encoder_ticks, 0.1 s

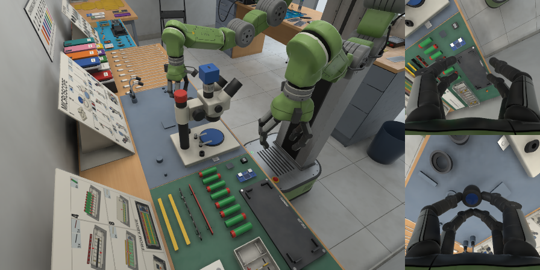R joints -7 37 21 48 133 131 95, 653 -130 95, 3 1 -100, 71 70 3, 29, tips 18 -23 146, 18 22 146, -18 6 145, -18 -3 146. L joints 18 4 79 36 104 165 56, 527 343 200, -1 0 -100, -86 50 1, 59, tips 18 38 147, 18 -37 147, -18 -38 147, -18 38 147. Torso joints 690. Base. Camera 892 616 614, -31 -65 -70, -90 43 0
1972,2468,2284,2596,3558,3536,3127,29,18,-23,146,18,22,146,-18,6,145,-18,-3,146,2252,2088,2949,2453,3234,3927,2689,59,18,38,147,18,-37,147,-18,-38,147,-18,38,147,690,0,0,2048

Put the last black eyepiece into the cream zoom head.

1959,2414,2403,2631,3456,3668,3043,14,18,4,133,18,-18,125,-18,-29,120,-18,33,120,2252,2087,2949,2454,3234,3927,2689,59,18,38,147,18,-38,147,-18,-38,147,-18,38,147,690,0,0,2048
